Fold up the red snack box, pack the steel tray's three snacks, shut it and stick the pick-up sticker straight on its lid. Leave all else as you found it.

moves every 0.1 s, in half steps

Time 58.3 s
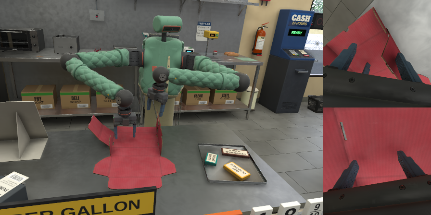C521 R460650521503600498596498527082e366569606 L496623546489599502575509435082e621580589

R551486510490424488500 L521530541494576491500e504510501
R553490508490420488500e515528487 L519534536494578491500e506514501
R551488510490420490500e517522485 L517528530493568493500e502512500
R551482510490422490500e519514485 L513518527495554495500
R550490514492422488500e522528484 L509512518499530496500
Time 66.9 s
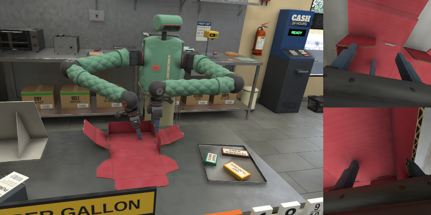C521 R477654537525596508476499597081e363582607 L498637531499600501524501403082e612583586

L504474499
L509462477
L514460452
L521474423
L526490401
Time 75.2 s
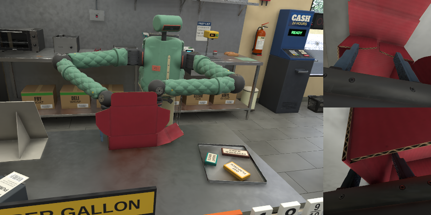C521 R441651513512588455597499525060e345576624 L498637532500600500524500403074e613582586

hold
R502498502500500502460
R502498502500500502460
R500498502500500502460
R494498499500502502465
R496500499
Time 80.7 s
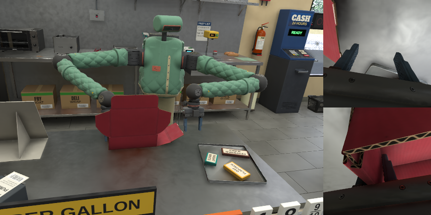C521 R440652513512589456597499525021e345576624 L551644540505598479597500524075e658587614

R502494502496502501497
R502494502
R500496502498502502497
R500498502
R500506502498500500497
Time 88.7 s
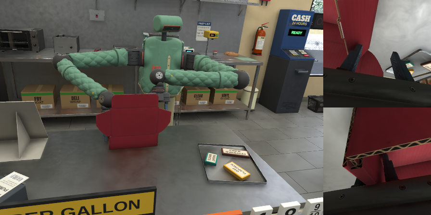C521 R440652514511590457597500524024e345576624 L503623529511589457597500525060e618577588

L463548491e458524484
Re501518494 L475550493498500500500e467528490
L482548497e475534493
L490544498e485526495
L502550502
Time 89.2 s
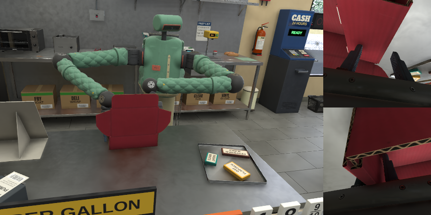C521 R440652514511589457597500524024e345576624 L495636527511588454597500525060e611583585

L509546504
L515540505
L519544506
L518540503
L512534502
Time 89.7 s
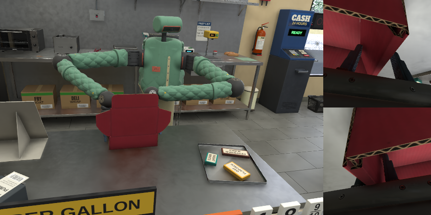C521 R440653514511590457597500524024e345577624 L498648528511588454597501525061e613590586

L506522503e498514502
Le492500498
hold
hold
L502498500500500500460
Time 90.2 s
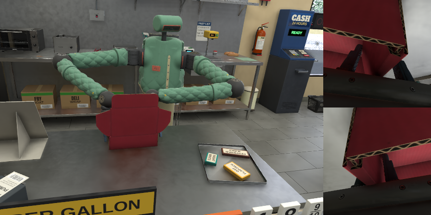C521 R440653514511590457597500524024e345576624 L498651528511588454597500525061e613590587

L502498500500500500460
L504498501500500500460
L506498501500500498460
hold
L508500500
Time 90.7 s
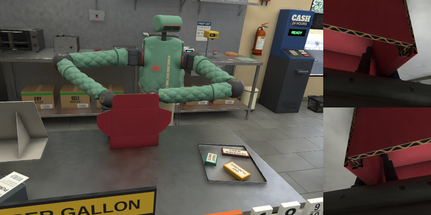C521 R440653514510590457597500523024e346576623 L498651528510588454597501524022e613590587

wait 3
L500506500
L500508500
hold
hold
L500516500498500500509
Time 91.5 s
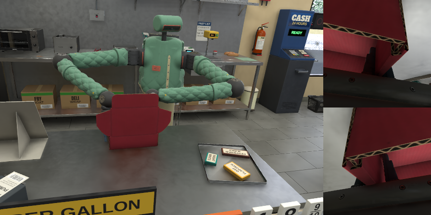C521 R440652514511590457597500523024e346576623 L499650528512588454597500525009e613590587

L500524500
L500532500
L500534500500500502509
L500538500
L500540498
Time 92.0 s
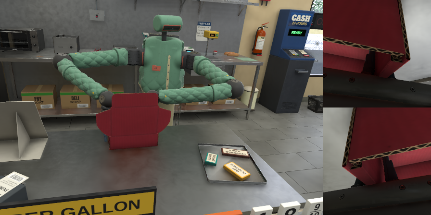C521 R440652514511590457597500524024e346576623 L499653529511589457597500525010e613592587

hold
hold
hold
hold
hold
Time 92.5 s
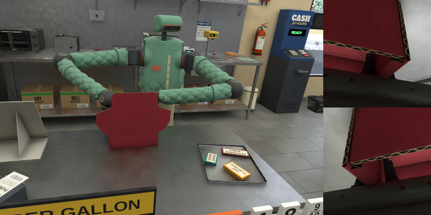C521 R440653514511590457597500524024e346576623 L499653529511590458597500525010e613593587

L501536496490500498514
hold
hold
hold
L503530494
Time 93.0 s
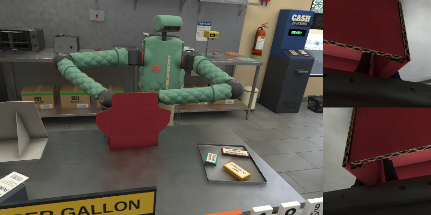C521 R440653514511590457597500524024e346576623 L498653529510590458597501525024e613593587

L505520495
L505514495
L503506494
L503506496
L503506496493500496500
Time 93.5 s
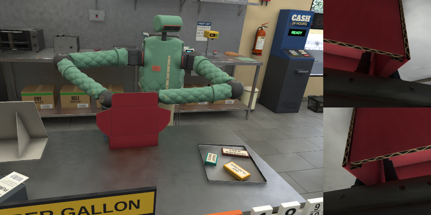C521 R440653514511590457597500524024e346576623 L498652529510589456597501524024e613593587

L502508498
hold
hold
R502508500494500499516 L502496500496500499540
R502498500 L502480500496500499540e496488497
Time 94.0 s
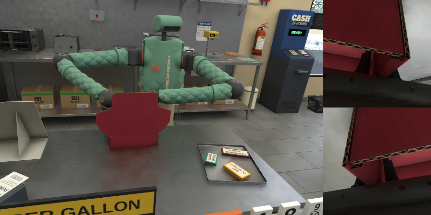C521 R440652514510590457597500524024e346576623 L498652528511589455597500524024e613592587

R504490501 L502458500496498499540e498480498
R504480501494498499500 L502438502498498500527e498474498
R506462503 L503410505e497458495
R503444505496498499500 L512394511500502500500e506452499
R498424508500490502500 L542410525506508499500e540466514
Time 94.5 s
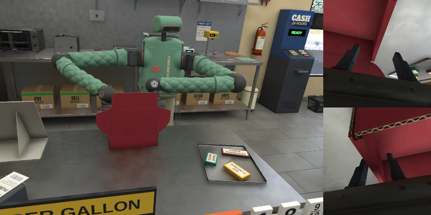C521 R440643514512588455597500526040e344574625 L500631529511588454597500523070e615581587

R492410511503478505500e505482497 L578440538513514498500e573478531
R484432519504458509500e489482514 L606480543516518499500e599498544
R476460528508440512500e486484518 L617496537516518499500e606506553
R470474529509432514500e489488516 L624506524518520500500e602512563
R468486530509432514500e500502500 L621508505520522500500e590510558
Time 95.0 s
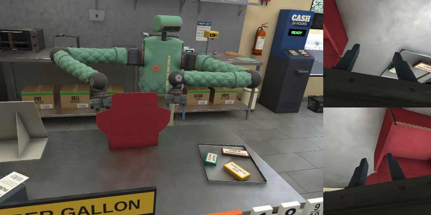C521 R434630520521593468574506568040e339567632 L529627538504594467600497506070e642578600

R468486530509432514500e497504504 L611510473521522498500e562508547
R466486530508432514500e500504500 L603510443521522498500e539510532
R466486530507432516500e503502496 L589516420521520498500e512512511
R467486532509432516500e508496491 L577516409516520499500e487510493
R465486532509432516500e508498489 L574518402516520499500e477512481
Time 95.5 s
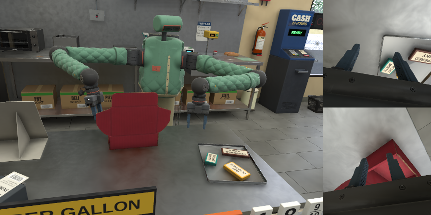C521 R425627527522597488524507597040e337566635 L552630522501599483599497487070e652579608

R466484530509434514500e509498487 L572516402516520499500e467512471
R468486528508440514500e511496486 L568514403516520499500e454510466
R473488523506450511500 L564514411515518499500
R485492513505472507500 L550510432511514498500
R497494506 L533506456507510497500
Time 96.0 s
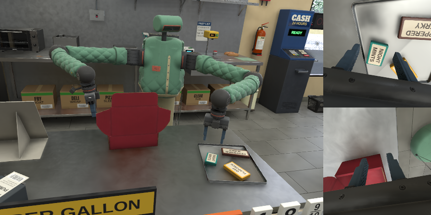C521 R418624532514599503476500597040e337564635 L571635496499600499595501469070e644580602

L516500479
hold
hold
L502498502
hold
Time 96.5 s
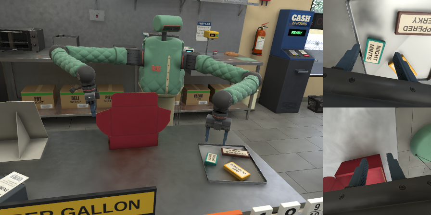C521 R418624533513599503476500597040e337564635 L572635495500600499595500468070e643580601

hold
R504498503
L502498502
hold
hold
L499522494
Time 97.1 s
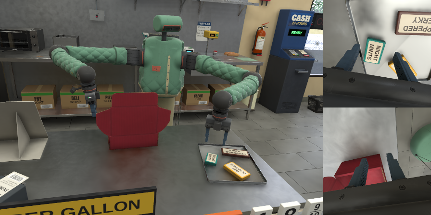C521 R418624533513599503476500597040e337564635 L572635494500600499595500468070e643580601

L496546487
R502498500 L493564484e463534479
L492568486e463534479
L497558493e471534484
L502542500e478528488
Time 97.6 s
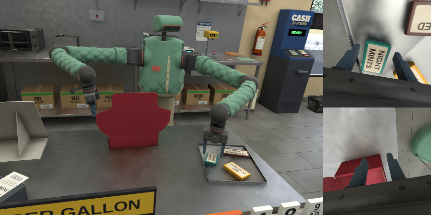C521 R418625533513599503476500597040e337564635 L570651491500600500595500468070e638587599

L502518502
L502504502
hold
hold
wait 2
L502496502
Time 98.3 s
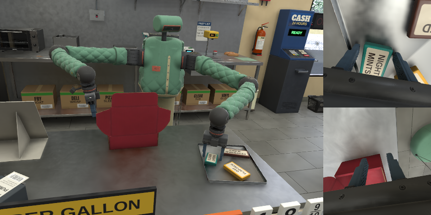C521 R418624533513599503476500597040e337564635 L570654491500600499595500468070e638588599

L501494504
hold
hold
hold
L502498500500500500497
L502498500500500500496
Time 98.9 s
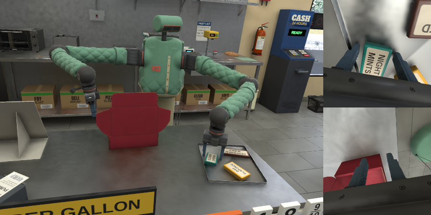C521 R418624533513599503476500597040e337564635 L570653491500600499595500468070e638588599

L502498502
hold
L502496502500500500497
hold
L502498502500500500497
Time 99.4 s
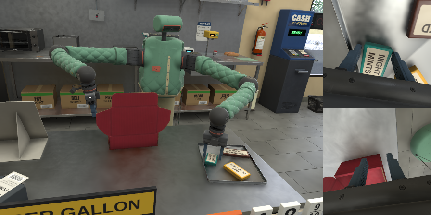C521 R418624533513599503476500597040e337564635 L570653491500600499595500468063e638588599

hold
L502498502500500502497
hold
L502496502500500500497
L502496502
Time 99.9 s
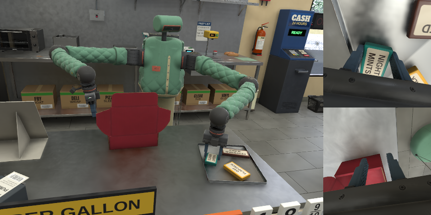C521 R418624533513599503476500597040e337564635 L570653491500600499595500468054e638588599

L502496502500500500497
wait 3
L502488502
L502470502
L502442502
L502414502
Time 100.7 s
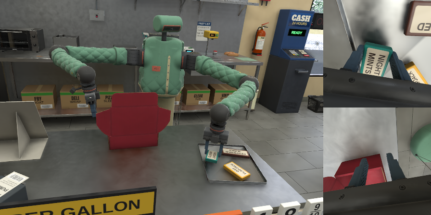C521 R418624533513599503476500597040e337564635 L570648491500600500595500468053e639586599

L492400521500498500500e495460495
L474408552500494500500
L456432579500490500500
L444466599500486500500
L438488608500486500500e516506511
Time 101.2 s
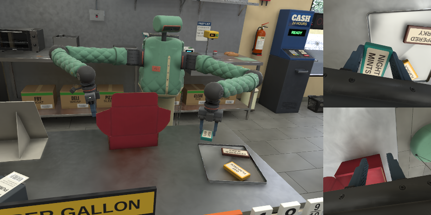C521 R418624533514599503476500597040e337564635 L561628506500600499597499475053e645578603

L437496612502486500500e509504506
L435496612502484502500e507506505
L431498613502484502500e500508500
L423496603502484500500e486504489
L410496586502484500500
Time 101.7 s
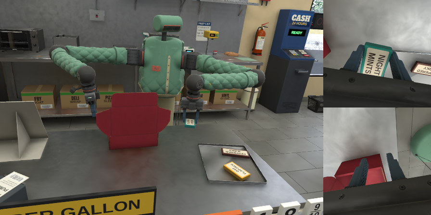C521 R418624533513599503476500597040e337564635 L545627532500600499599500487053e648577605

L392496554502484500500
L380498519502484500500
L374500496500486502500e392502436
L373498483500486502500
L376494480500484502500
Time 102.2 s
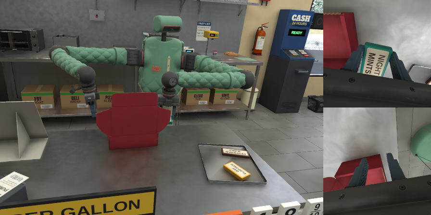C521 R418625532513599504476500597040e337565635 L511627539500600499600500503053e626577591

L378496476500484500500
L379496474500486500500e372502455
L377498472500486502500e369498462
L379496472498486502500
L379498472498486502500
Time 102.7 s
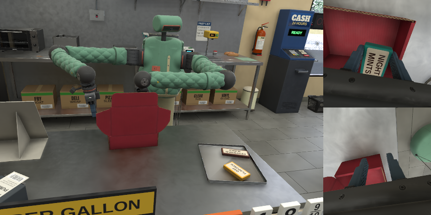C521 R418624533513599503476500597040e337564635 L476627531500600500598500517053e593576580

L394514477498488502500
L416544481498490502500
L452570486498492500500e431542497
L483586495e463550501
L500582500500500502500e483552503
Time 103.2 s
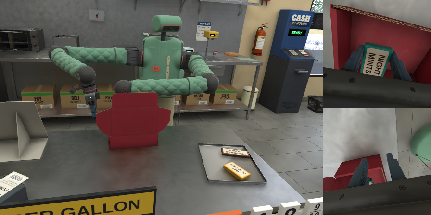C521 R418624533514599503476500597040e337564634 L457641526501600500597499526053e573584578

L504564503e484540501
L502544500e482530500
L502528500e482524500
L502516502e484520501
Le485516501
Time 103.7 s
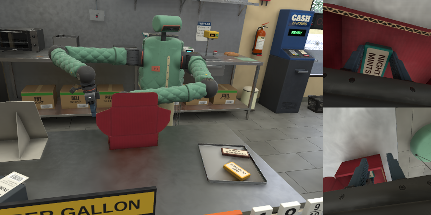C521 R418624533514599503476500597040e337564635 L457653526500600500597500525053e573589578

hold
hold
hold
L502498502500500500526
hold
hold
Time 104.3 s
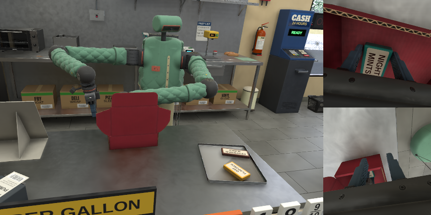C521 R418624533513599503476500597040e337564635 L457654526500600500597500525071e573590578

hold
hold
hold
L502484502
L502460502
L502428502
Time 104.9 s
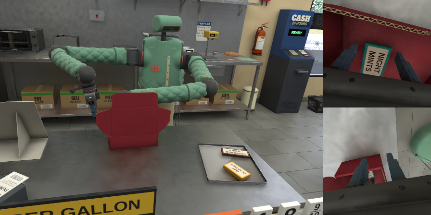C521 R418624533513599503476500597040e337564635 L457650526500600500597500525079e573588578

L504398503e490456498
L521388506e507448497
L552406514500498500500e538460501
L586444521500494500500e572486506
L609468525500492500500e595496513
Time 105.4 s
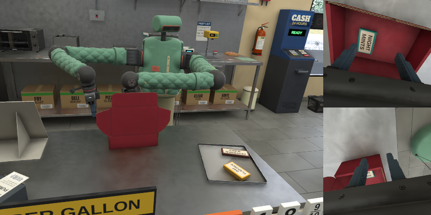C521 R418624533514599503476500597040e337564634 L465628528500600499596500526079e585576579

L624496531500494500500e607510517
L624502531500494500500e609512525
L626502533502492500500e608512529
L624500532502492500500
L627500529500494498500
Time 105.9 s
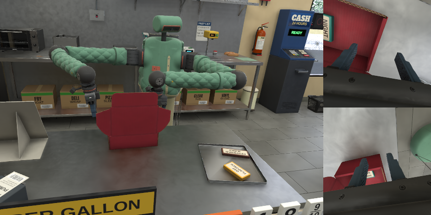C521 R418624533513599503476500597040e337564635 L501627537499600499594501533079e618577587

L627500527500494498500
L628500521502492500500e596506549
L628500511502492500500e592502553
L620500489500492500500
L612504459500492498500
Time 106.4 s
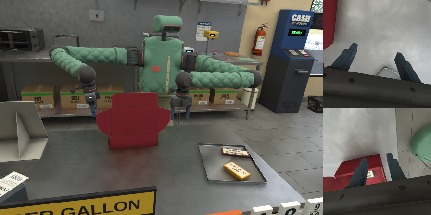C521 R418624533513599503476500597040e337565635 L534627540499600499592501540079e645578603

L602506428500492498500
L585510409500492500500e504506503
L577510399500492500500e489502492
L573508398500494500500
L573508396498494500500
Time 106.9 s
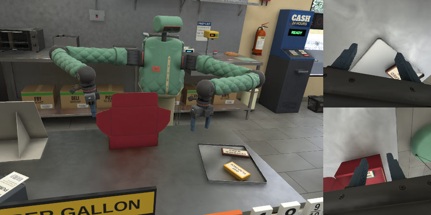C521 R418625533513599503476500597040e337565635 L558631516500600500589500546079e649579605

L571506398498494500500
L573508396498492500500e455506469
L573510396498492500500e448504463
L571510398498494500500e440504462
L566512401498494500500
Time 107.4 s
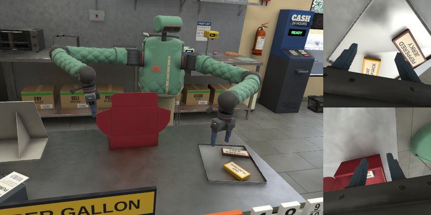C521 R418625533513599504476500597040e337565635 L578634488499600500586500552079e640580599

L556500413498494500500
L542502441
L525500468498498498500
L508498489
L502498498
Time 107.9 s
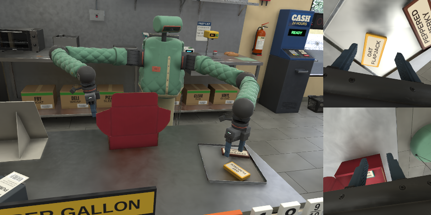C521 R418624533513599503476500597040e337565635 L588635473500600500584500554079e631580594

hold
hold
hold
L505510493
L510526482
L516542471
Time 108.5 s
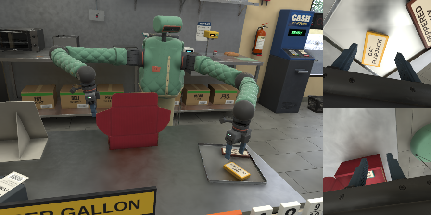C521 R418624533513599503476500597040e337565635 L589638471500600500584500554079e628581593

L519552467e432528472
L516552472e434528475
L509544485e445528481
L505538497e456528485
L502528502
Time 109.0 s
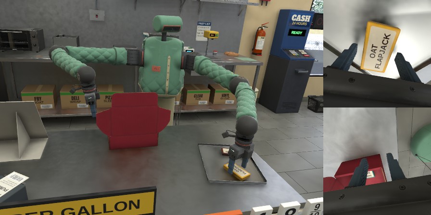C521 R418624533513599503476500597040e337564635 L592651465500600500584500554079e621587589

L502514502
hold
hold
hold
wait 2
L503498505
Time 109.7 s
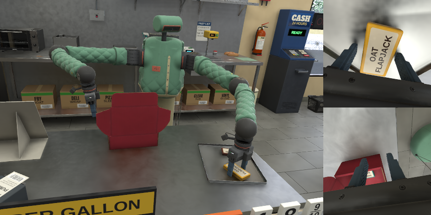C521 R418624533513599503476500597040e337564635 L592654465500600500584500554079e620588589

hold
L501496504
hold
hold
L501498504500500502497
hold
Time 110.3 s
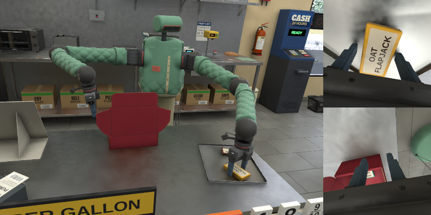C521 R418624533513599503476500597040e337564635 L592654465500600500584500555079e621588589

hold
L500496502498500500497
hold
L502496502500500500497
hold
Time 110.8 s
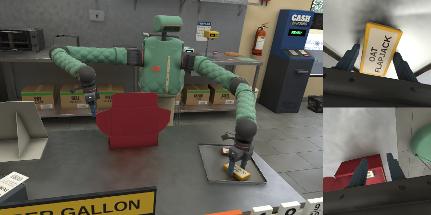C521 R418624533513599503476500597040e337564635 L592654465500600499584500555070e621588590

L501498504500500500497
hold
L502498502500500500497
L502496502
L501496504500500500497
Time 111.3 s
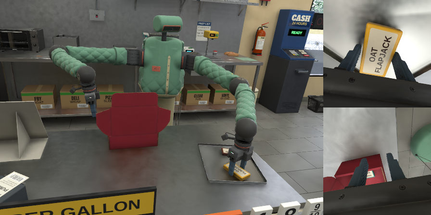C521 R418624533513599503476500597040e337564635 L592654465500600500584500555061e621588589

hold
L502498502500500500497
hold
L502498502500500500497
hold
L501498504
